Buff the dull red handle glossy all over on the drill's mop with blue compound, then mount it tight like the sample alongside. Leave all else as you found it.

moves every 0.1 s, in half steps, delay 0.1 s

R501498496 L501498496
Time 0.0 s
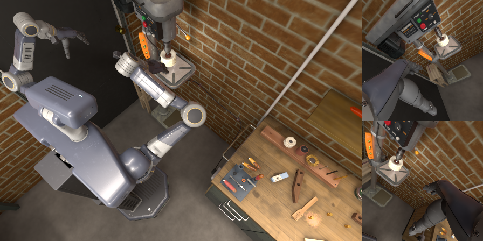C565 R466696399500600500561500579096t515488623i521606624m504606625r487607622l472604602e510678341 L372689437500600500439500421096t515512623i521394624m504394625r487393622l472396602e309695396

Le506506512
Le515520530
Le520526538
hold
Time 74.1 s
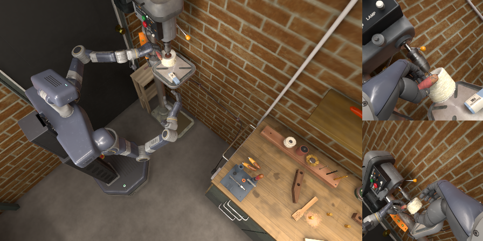C565 R480756413453500588583466544039t515519624i521574625m504574625r487575622l472577609e434826346 L461757492564571529434571475018t516470624i521437625m504437625r489439622l472440610e336756491

L504502488
L505500489498502499500
L506500487497502500500
L505500486497502500500
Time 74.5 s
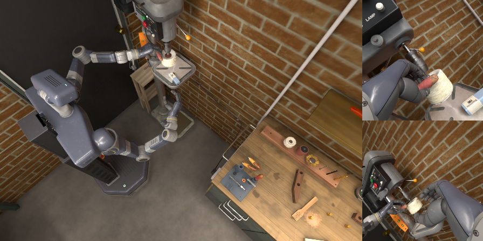C565 R480755413453500588583466544039t515519624i521574625m504574625r487575622l472577609e434826346 L462757490566570526434571475018t516470624i521437625m504437625r489439621l472440610e337757491

L505502486498504499500
L505502486498504499500
L505500489496504499500
L505498489496504499500
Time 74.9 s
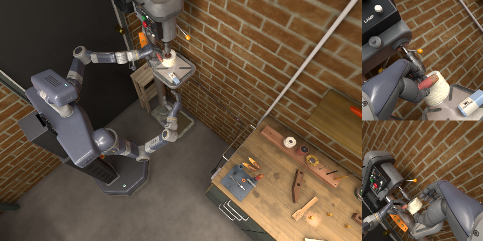C565 R480756413453500588583466544039t515519624i521574625m504574625r487575622l472577609e434826346 L463757487567571524434571475018t516470624i521437625m504437625r489439621l472440610e337757491

L504498488497504498500e503498500
L505498486495506497500e500498500
L504498488495506497500
L502498490497506498500
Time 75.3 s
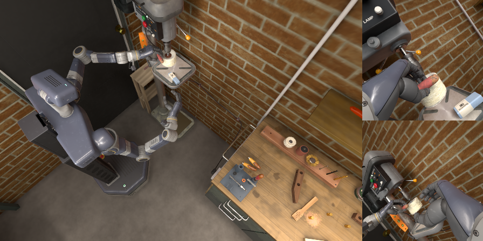C565 R480756413453500588583466544039t515519624i521574625m504574625r487575622l472577609e434826346 L464757485568571519434571475018t516470624i521437625m504438625r489439621l472440610e337757491

L502498490496504499500
L502498490496504499500
L504498488497504498500
L502500490
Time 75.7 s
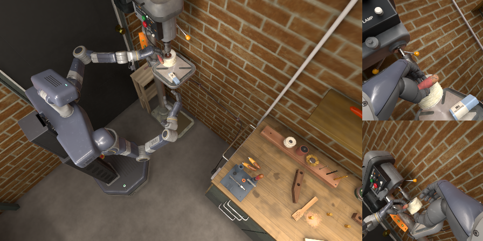C565 R481756413453500588583466544039t515519624i521574625m504574625r487575622l472577609e434826346 L464757483569571514434570475018t516470624i521437625m504438625r489439621l472440610e337757491

L501502491500504500500
L500504493504504501500
L498504496508504503500
L496506495508504503500
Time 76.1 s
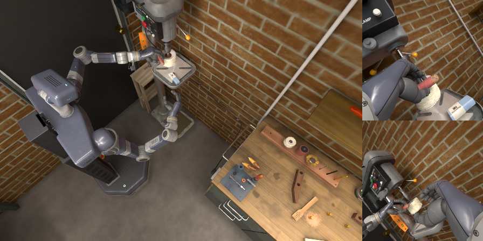C565 R481756413453500588583466544039t515519624i521574625m504574625r487575622l472577609e434826346 L465757481570570513433571477017t516470624i521437625m504438625r489439621l472440610e338757491

L497506498509504501500
L496504499507504500500
L496502502504502501500
L495500504502500501500
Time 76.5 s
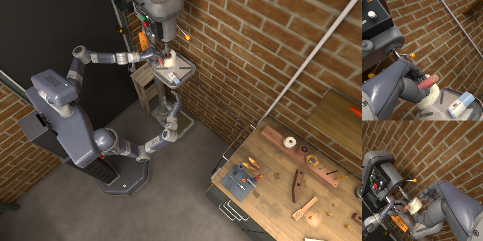C565 R481756413453500588583466544039t515519624i521574625m504574625r487575622l472577609e434826346 L464759481569570515432571483017t516470624i521437625m504438625r489439621l472440610e337756491

L495500507502498501500
L496498509500496500500
L496498509500494500500
L497498508500494500500t503466485i499520493m500510497r499504499l500502500
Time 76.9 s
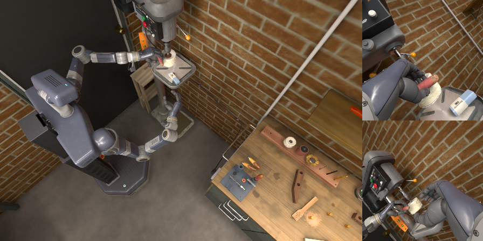C565 R481756413453500588583466544039t515519624i521574625m504574625r487575622l472577609e434826346 L464759483569571517431571483017t516470624i521437625m504438625r489439621l472440610e336756491

L497498505500494500500
L498498503
hold
hold
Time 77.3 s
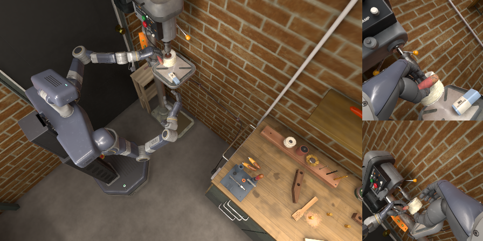C565 R481756413453500588583466544039t515519624i521574625m504574625r487575622l472577609e434826346 L463759485568571520432571480017t516470624i521437626m504438625r488440622l472442610e336757491

hold
hold
hold
hold
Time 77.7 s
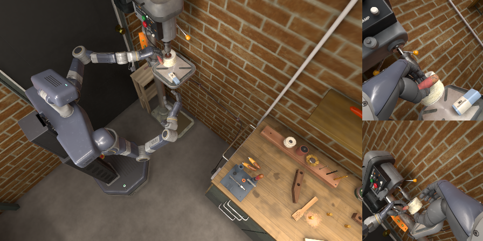C565 R481756413453500588583466544039t515519624i521574625m504574625r487575622l472577609e434826346 L463759485568571520432571480017t517470624i521437626m504438625r487440622l472442610e336757491

L499500502503496500500
L497500505503494500500
L497500505500494500500
L497500508500494500500
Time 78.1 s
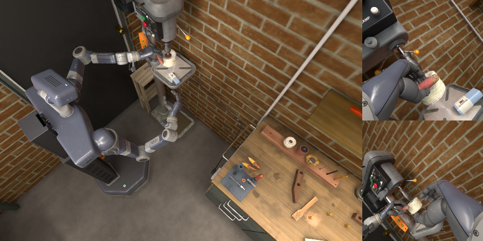C565 R481756413453500588583466544039t515519624i521574625m504574625r487575622l472577609e434826346 L463759485567571522433571479017t517470624i521437626m504438625r487440622l472442610e337758491

L498500506500496500500
L497498508500496500500
L497498508
L497500508500496500500
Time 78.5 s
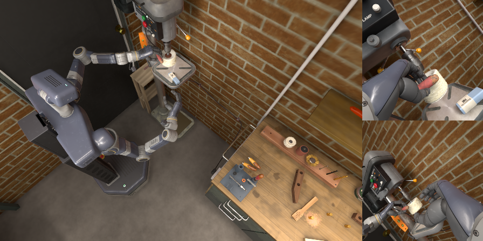C565 R480756413453500588583466544039t515519624i521574625m504574625r487575622l472577609e434826346 L462759487566571525433571476017t516470624i521437626m504438625r487440622l472442610e337759491

L497500508e497494500
L497500508500498500500t503464485i499521493m501511496r500504498l500501500
L497500508502496501500
L497500508
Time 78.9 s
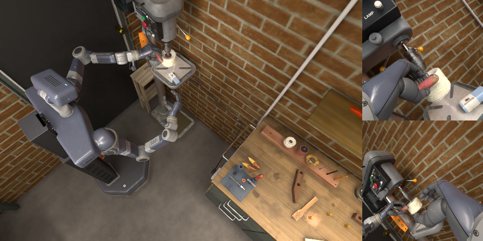C565 R480755413453500588583466544039t515519624i521574625m504574625r487575622l472577609e434826346 L461759489566571526434571475017t516470625i522437626m504438625r487440622l472442610e336758491

L497500508500496500500
L496500509500496500500t503462484i497520492l500502500
L497500508500496500500
L498500506500494500500
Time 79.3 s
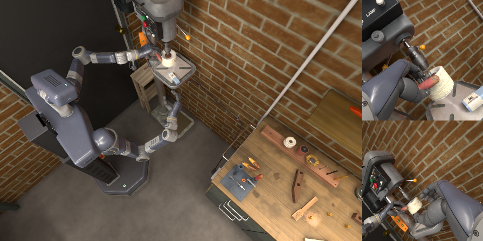C565 R480756413453500588583466544039t515519624i521574625m504574625r487575622l472577609e434826346 L460759492565571528435571473017t516471625i522439626m505439626r487440621l472443610e335758491

L498500506500494500500
L499500504502494501500
L497498505502492501500
L496498502502490501500
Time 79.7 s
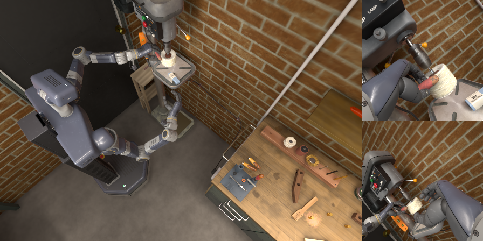C565 R480756413453500588583466544039t515519624i521574625m504574625r487575622l472577609e434826346 L459759494563571531435570471017t515471625i521439626m505439626r487440621l472445610e336759491

L494498501503486500500
L493498500501484498500
L488498496500490500500
L483496493500494500500
